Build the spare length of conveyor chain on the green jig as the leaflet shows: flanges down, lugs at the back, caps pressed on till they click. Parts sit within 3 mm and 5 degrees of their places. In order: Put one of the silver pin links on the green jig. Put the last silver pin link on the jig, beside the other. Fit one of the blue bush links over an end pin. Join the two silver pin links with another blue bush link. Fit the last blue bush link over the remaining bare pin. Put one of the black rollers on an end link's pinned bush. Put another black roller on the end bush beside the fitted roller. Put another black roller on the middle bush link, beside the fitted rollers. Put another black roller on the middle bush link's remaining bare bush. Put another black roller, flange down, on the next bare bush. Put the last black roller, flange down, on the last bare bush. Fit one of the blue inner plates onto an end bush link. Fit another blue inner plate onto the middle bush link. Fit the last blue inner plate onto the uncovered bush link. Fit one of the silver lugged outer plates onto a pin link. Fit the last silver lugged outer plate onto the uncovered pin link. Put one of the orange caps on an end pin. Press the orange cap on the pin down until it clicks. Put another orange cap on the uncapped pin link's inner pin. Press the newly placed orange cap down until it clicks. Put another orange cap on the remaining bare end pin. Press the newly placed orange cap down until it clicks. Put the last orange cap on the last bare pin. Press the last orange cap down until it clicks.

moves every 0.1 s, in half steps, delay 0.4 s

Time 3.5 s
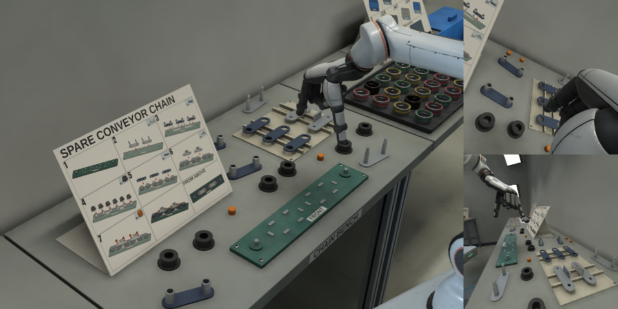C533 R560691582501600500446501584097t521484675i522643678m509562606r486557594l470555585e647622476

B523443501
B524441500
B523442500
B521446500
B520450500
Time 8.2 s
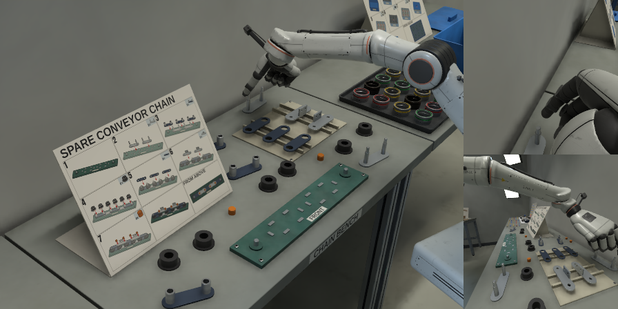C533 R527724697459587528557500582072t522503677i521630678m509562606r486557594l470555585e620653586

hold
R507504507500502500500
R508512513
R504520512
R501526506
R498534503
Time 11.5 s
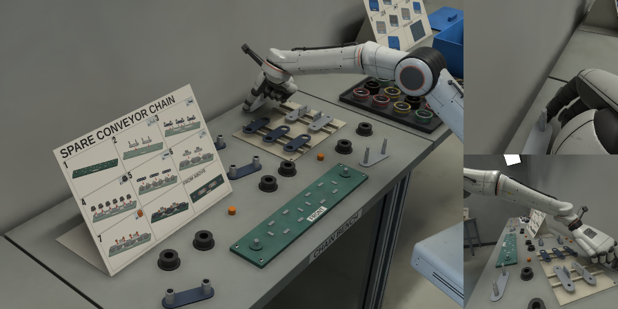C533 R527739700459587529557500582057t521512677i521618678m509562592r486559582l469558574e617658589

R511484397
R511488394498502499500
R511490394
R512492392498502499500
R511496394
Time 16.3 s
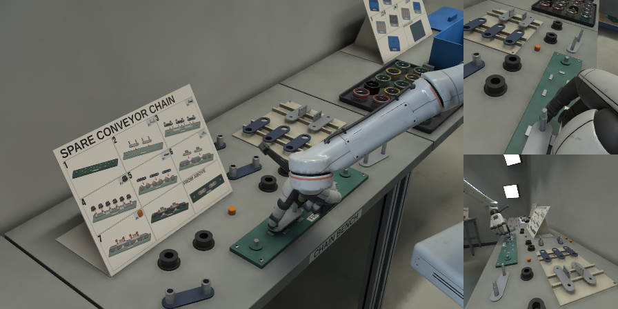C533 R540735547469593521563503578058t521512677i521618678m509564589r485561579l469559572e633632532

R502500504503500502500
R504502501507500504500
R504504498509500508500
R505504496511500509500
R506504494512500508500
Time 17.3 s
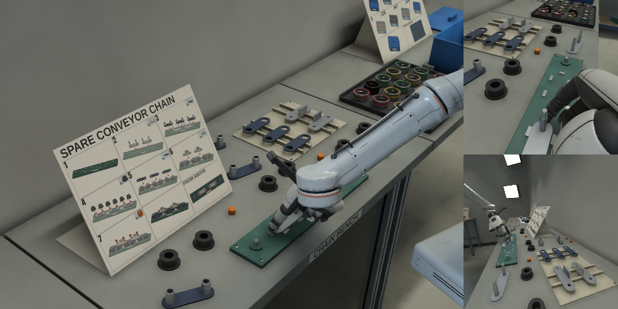C533 R541736547461587531563500578058t521511677i521617678m509564589r485561579l469559572e634632530

Rt499500500i500500501
Rt500499500i500501500
Rt500498500i500501500
Rt500498500i500501500
Rt500498500i500502500
R502498501t500494500i500508500m500498506r500500504l501498504
Rt500496500m500497510r500498505l500498504
Rt500499500m500499512r500497510l501497508
Rm500500509l500499505
Rm500501506r500500505l501500504
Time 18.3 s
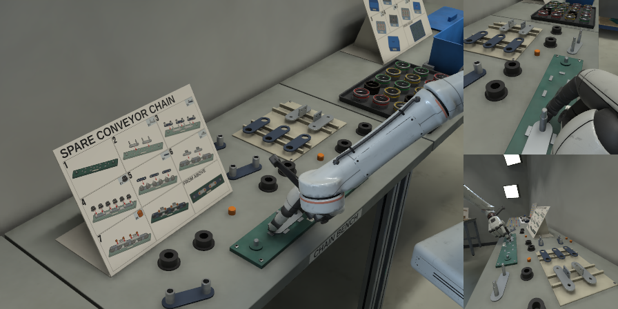C533 R541736547461586532563500578064t521507677i521621678m509564589r485561580l469559572e634632530

Rr500500503l501500502
Rr500500503l501500502
Ri501500500m499500501l500500502
Rr500499502l500500502
R502486501
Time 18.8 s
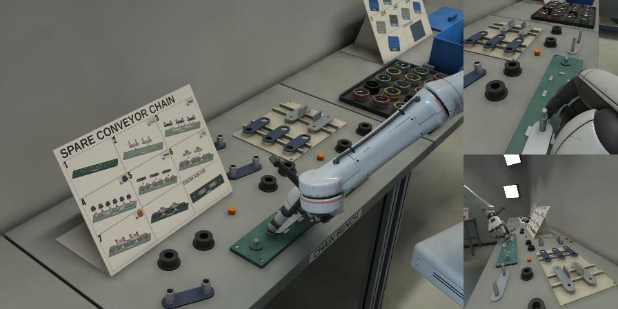C533 R541736547461586532563500578069t521505677i521628678m509562604r486558592l470556582e634632530

R502466501l501499501
R503440502t500498500i500502500
R506422506498502496500
R517418521493504493500i500502500
R536428546491504489500
R552446566490504486500
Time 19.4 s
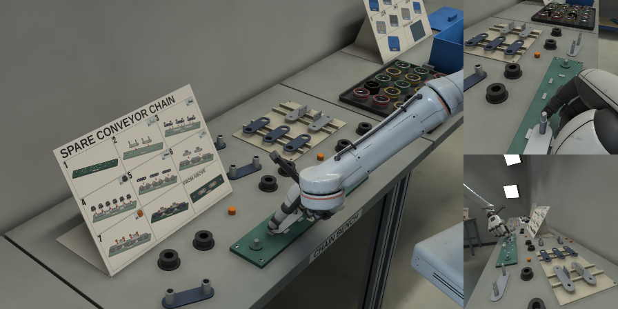C533 R541731547461586531562500578069t521505677i522628678m508562605r486557594l470556584e637630531

R560466576488506485500
R565482582488506485500
R567492583488506485500
R567498583490506483500
R567502583491506484500
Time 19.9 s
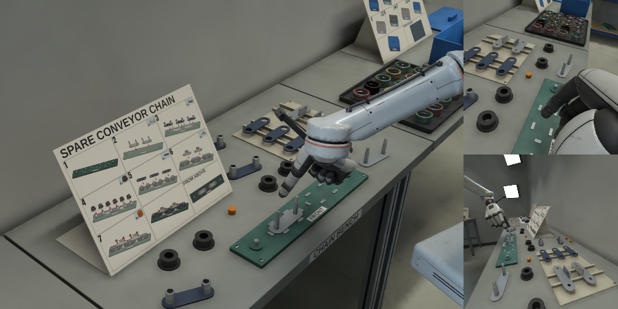C533 R550713558470592525564501576071t521503677i521630678m508562605r486557594l470555584e649625539

R567506583490506486500
R567508583488506485500
R567510583490506483500
R565512582490506483500
R567516583488506485500
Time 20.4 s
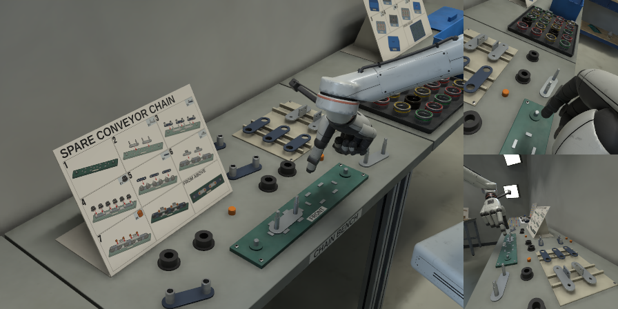C533 R568712579483598514568501573071t521503677i521630678m508562605r486557594l470555584e662622545

R568516582490506486500
R568518582490506486500
R566520581490506486500
R563522578490506486500
R560522576490506486500
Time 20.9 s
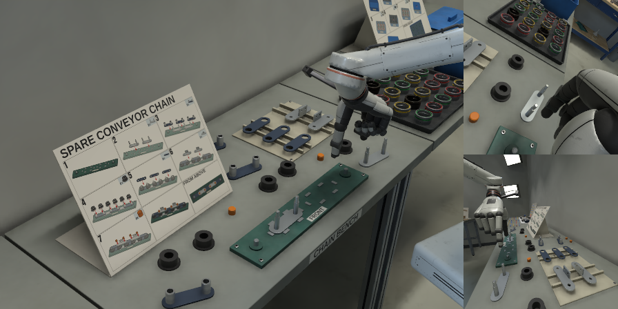C533 R587715601496600501571502570071t521503677i521630678m508562605r486557594l470555584e665621547

R551522563492504487500
R538522547495502489500
R523516527499502494500
R511508512
R504502501501500498500
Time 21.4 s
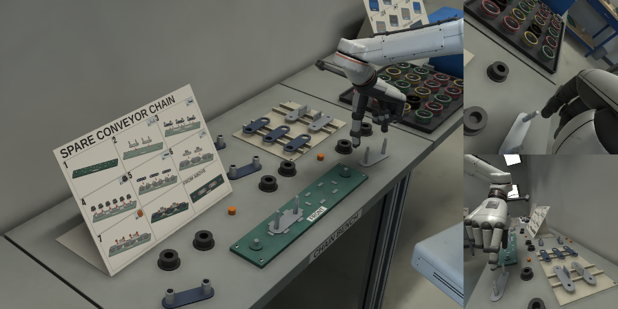C533 R604721621508599489575502566071t521503677i521630678m508562605r486557594l470555584e662622553

R503500499
hold
R501506498
R502518497
R503530495500502500500
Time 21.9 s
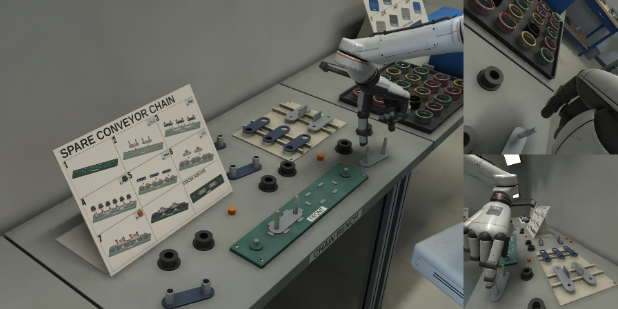C533 R608724626511598486576500565071t521503677i521630678m508562605r486557594l470555584e660623555

R503540495
R505542496
R504538498
R504532498
R503524499
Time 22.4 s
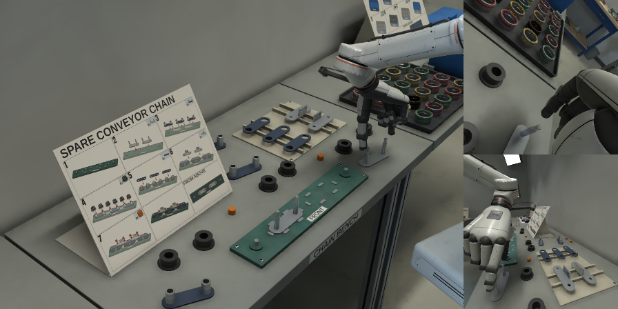C533 R608729626511598487576500565071t521503677i521630678m508562605r486557594l470555584e658623556

R503514499
hold
hold
hold
Rt500505500i500495500
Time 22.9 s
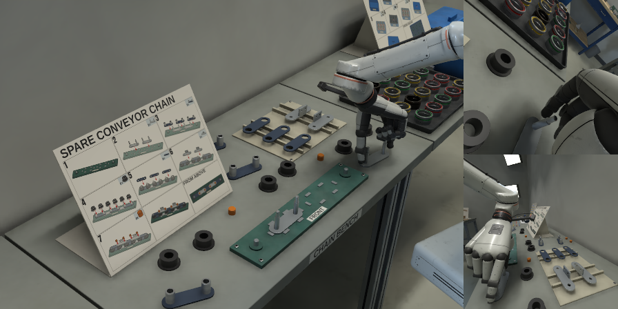C533 R609738625512598486576500565071t521503677i521630678m508562605r486557594l470555584e655624558

Rt500511500i500489500
Rt500512500i500488500
Rt500502500i500498500
Rt500505500i500495500m501500497r500501497l500501498
Rt501513500i501488500m501500495r500500496l501500496
Rt501517500i501484500r500500496l501501496
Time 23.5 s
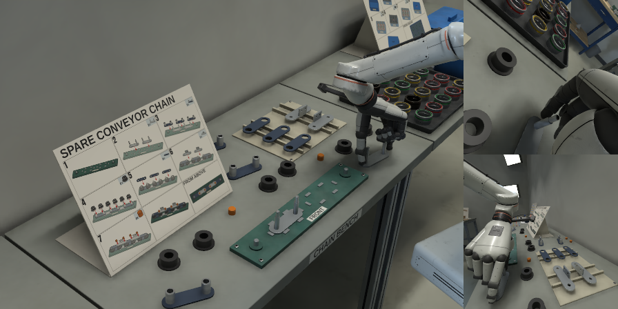C533 R609739625511598487576500565060t521510677i521622678m508562605r486557594l470555584e656624557

Rm500500495r500500496l501501496
Rt501520498i501480498m500500496r500500496l501501496
Rm500500496r500501496
Rm500500496r500501496l500501497
hold
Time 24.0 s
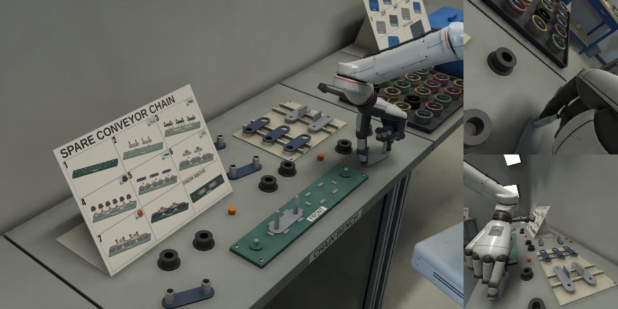C533 R609739625511598487576500565057t521513677i521620678m509562600r486557590l470556580e656624557

Ri502481499m500500496r500501496l500501497
R501486498m500500496r500501496l500501497
R501466498
R491448489502498501500m500502498r499502498l500501499
R472440469500496500500
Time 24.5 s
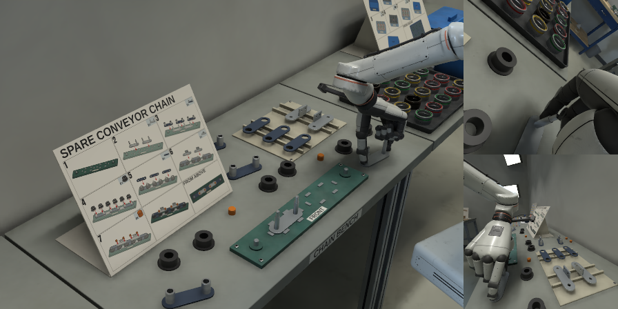C533 R609739625511598487576500565056t521513677i521619678m509562594r486558584l470558575e656624557

R452444449500494500500
R439464433498492499500m500500499r500502499
R432478425498492499500
R430486424497494501500
R430492424497494501500
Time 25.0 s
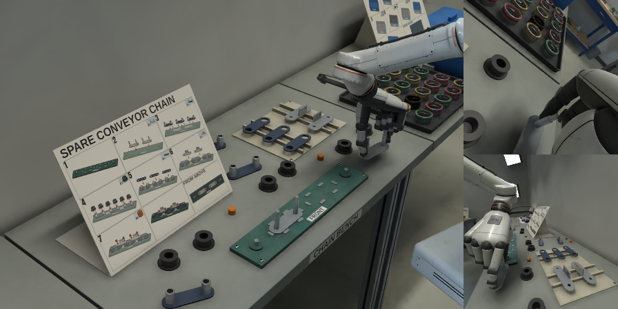C533 R605727620511599487575500566057t521513677i522619678m509564589r486560580l469559573e659623554

R432498425497492501500
R430504424497492501500
R430508424496494502500
R434516429496494502500
R441526437496494502500
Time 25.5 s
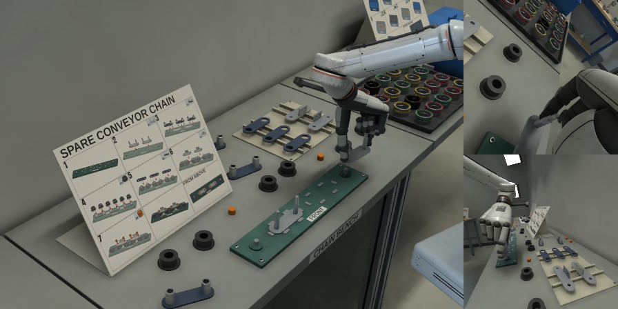C533 R586723600513598489570499571057t521513677i522619678m509564589r486561579l469559573e650624551

R452532449498494503500
R472536469499496502500
R488528485
R496512495498498503500
R501500498
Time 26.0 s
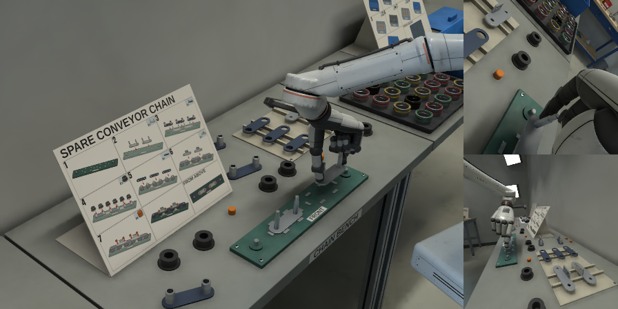C533 R566729580514598489565499576057t521513677i522619678m509564589r486561579l469559573e637629549

hold
hold
R500502500488500492500
R500506500478498485500
R500508500483498489500
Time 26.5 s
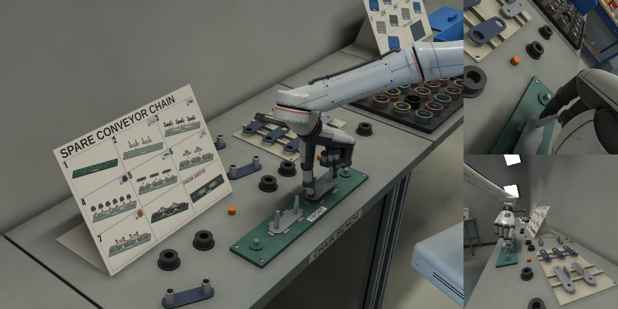C533 R565733578514598489564500577057t521513677i522619678m509564589r486561579l469559573e635630548

R502506501493500496500
R502504501
R502502504
R503498507
R503498507502500501500
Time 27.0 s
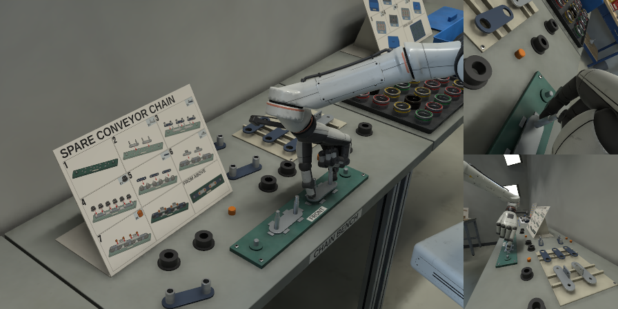C533 R565734578521595478563503577057t521513677i522619678m509564589r486561579l469559573e630633550

R503500502503500502500
R504500501507500504500
R506500499510500507500
R505500496512500511500
R506502494512500511500
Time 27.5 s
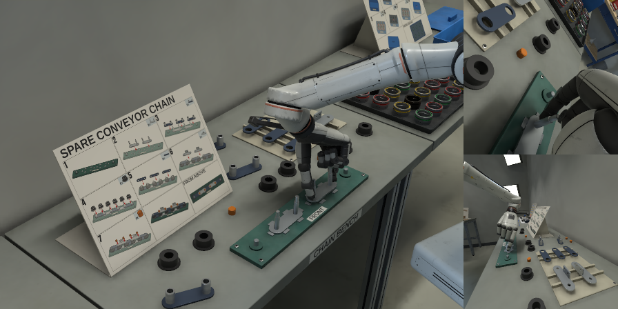C533 R565735578521595479564503577058t521513676i521618678m509564589r486561579l469559573e630633550

R506500494512500508500
hold
hold
hold
R503500499t500511500i500491500
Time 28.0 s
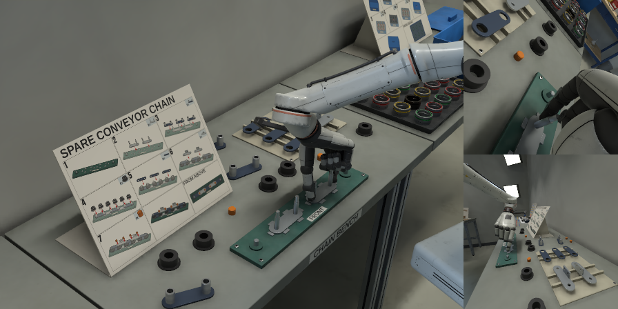C533 R565736578514598488564500577058t521512676i521618678m509564589r486561579l469559573e635630548

R503498499t501500500i500500501
Rt500499500i500501500
Rt500498500i500501500
Rt500498500i500502500
Rt500498500i500502500
Rt500494500i500506500m500498506r500498505l501498503
Rt500496500m500497510l500498504
Rm500497511r500498509l501497508
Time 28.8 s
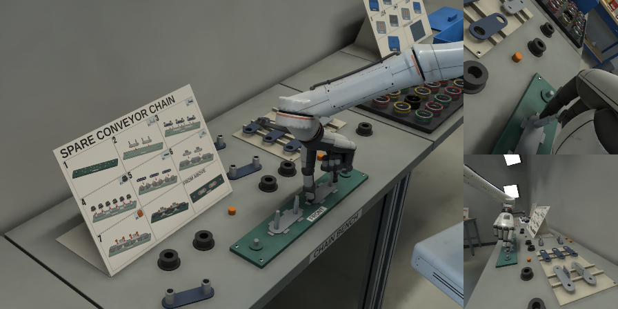C533 R565736578513599490564499577063t521509676i521622679m509564589r486561579l469559573e635630548

Rm500500509r500498507l500499505
Rm500501506r500500505
Rr500500503l500500502
Rm500501502r500500503l501500502
R503488499l501500502
R503466499r500499502l501500502
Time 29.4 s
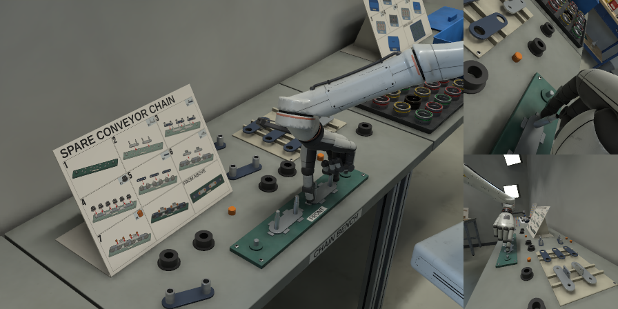C533 R565736578513599490564499577068t521505676i521627679m509561603r486558590l469556580e635630548

R503444499500496500500t500495500i500506499
R501432498500490500500l500499502
R494432491500480500500t500496500i500505500
R483442479500470500500
R475456466501464498500
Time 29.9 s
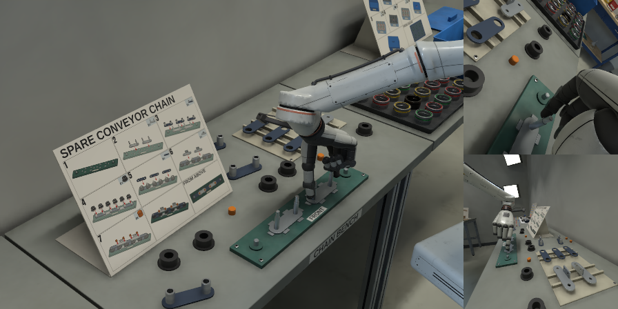C533 R565729577513599490563500578070t521504677i521628678m509562605r486557594l470556584e638629547

R467468459501462498500
R462478455500464500500
R462484453499464502500
R460488452499462502500
R460492452499462502500
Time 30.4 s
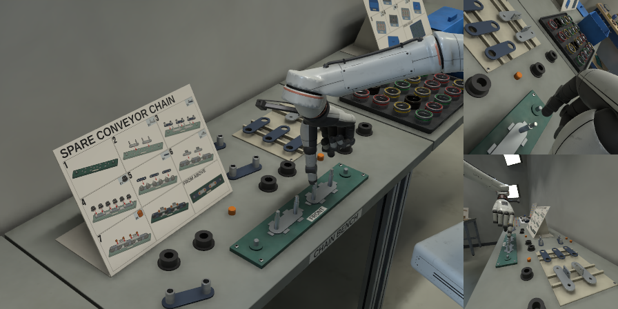C533 R560715571516599494539499592077t521500677i521633678m509562605r486557594l469555585e643627544

R460496452499462502500
R460498452501464503500
R462500453501464503500
R460500452499462502500
R460500452498462503500
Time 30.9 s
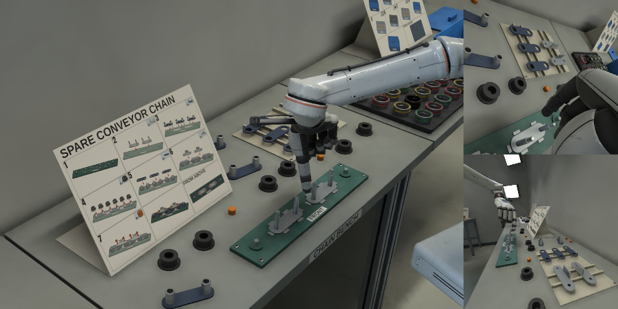C533 R548712558518598500504499600077t521500677i521633678m509562605r486557594l469555585e642627540

R460502452498462503500
R462504453499464502500
R459504453499464502500
R460506452498462503500
R462506453498462503500
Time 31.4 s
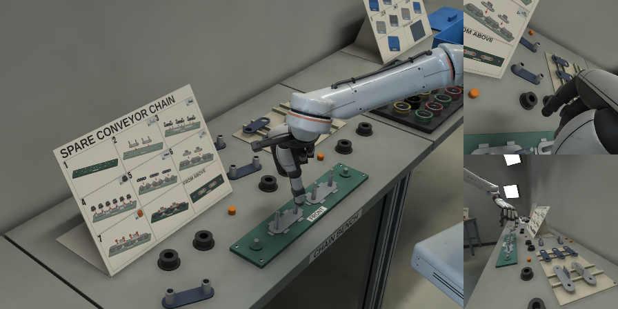C533 R537713545517598507468499595077t521500677i521633678m509562605r486557594l469555585e640628536

R462506453498464503500
R461506454498464503500
R461506454498462503500
R462506453498462503500
R462508453499462502500
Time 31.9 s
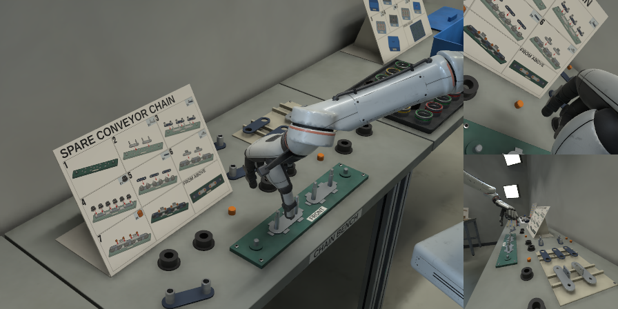C533 R525715532514598512437500578077t521500677i521633678m509562605r486557594l469555585e638629533

R461508454499464502500
R461508454496464502500
R461508454496462502500
R462510455498464503500
R462510455498464503500
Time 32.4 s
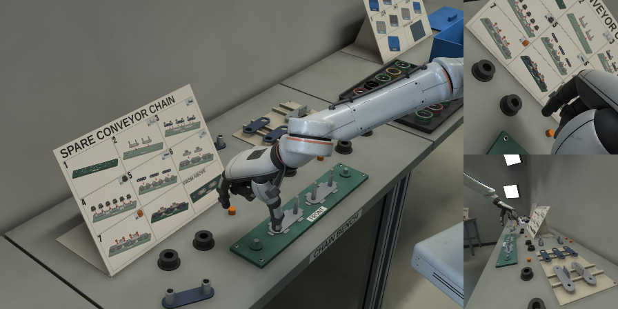C533 R513717519510598517414500551077t521500677i521633678m509562605r486557594l469555585e635632530

R461510454498462503500
R462510455496462502500
R462510455496462502500
R460512456498464503500
R460512456498464503500
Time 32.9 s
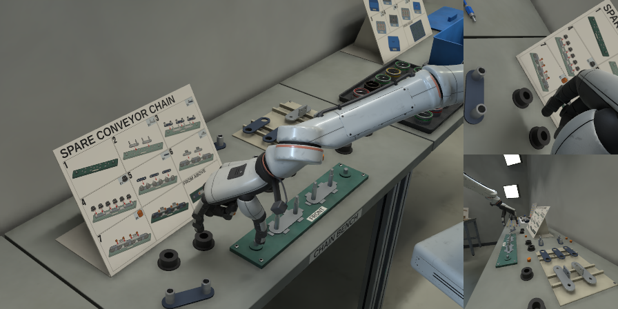C533 R502720506504598519402501517077t521500677i521633678m509562605r486557594l469555585e630635528

R462512455496462502500
R463512458496464502500
R465514462496468502500
R471516468496470502500
R478514478496478502500
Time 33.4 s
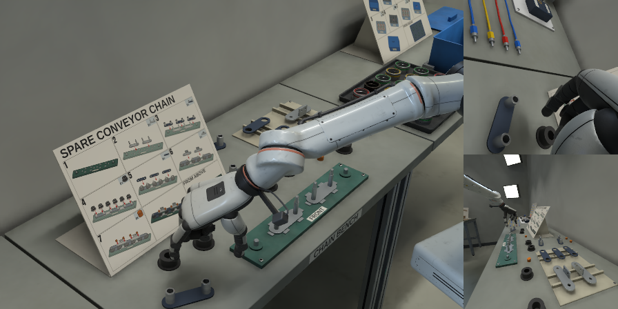C533 R491724493497598519402501481077t521500677i521633678m509562605r486557594l469555585e621641526

R486510488496486502500
R495504497
hold
R502496501
hold
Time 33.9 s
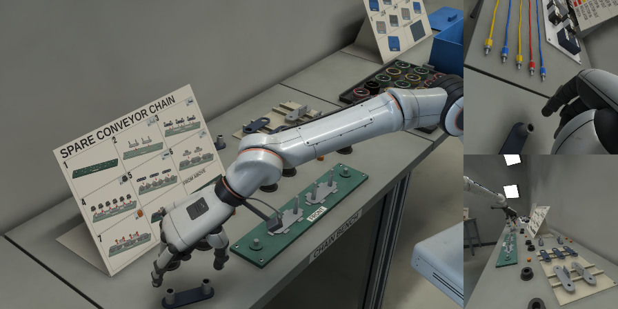C533 R483728485493598517409501458077t521500677i521633678m509562605r486557594l469555585e614648525

R502504501
R505518503500504500500
R507530504500508500500
R506538502
R502534501
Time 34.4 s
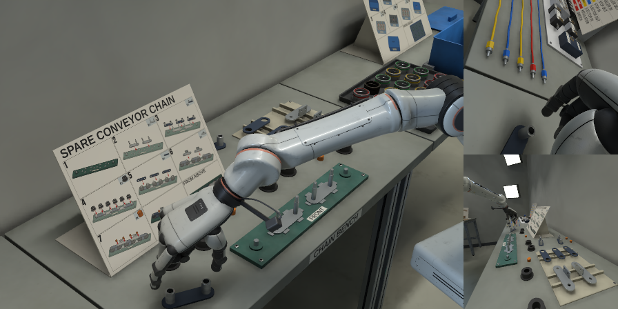C533 R483729485492598516409500458077t521500677i521633678m509562605r486557594l469555585e614648525

R502530501
R502518501
R502508501
hold
hold
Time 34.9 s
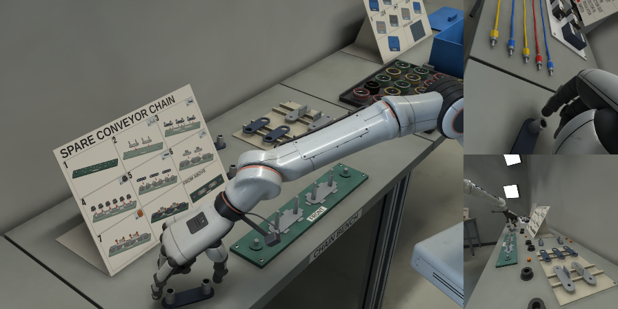C533 R484738485493598516408500461077t521500677i521633678m509562605r486557594l469555585e613649525

Rt500506500i500496500
Rt500511500i500490500
Rt500511500i500489500
Rt500501500i500496500
Rt500504500r500500499l501500499
Rt501512501i501491501m500500496r500500496l501501496
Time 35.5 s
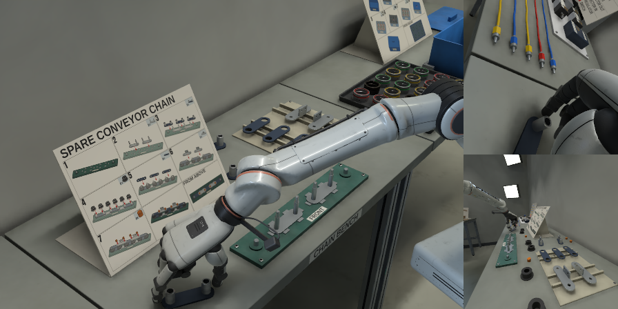C533 R484739485493598516408500461068t521506677i521628678m509562605r486557594l469555585e613649525

Rt501520500i501483500
Ri501482500m500500495r500500496l501501496
Rt501520499i501480499m500500496r500500496l501501496
Rm500500496r500500496
Rt501520499m500500496r500501496l500501497
Rm500500496r500501496l500501497
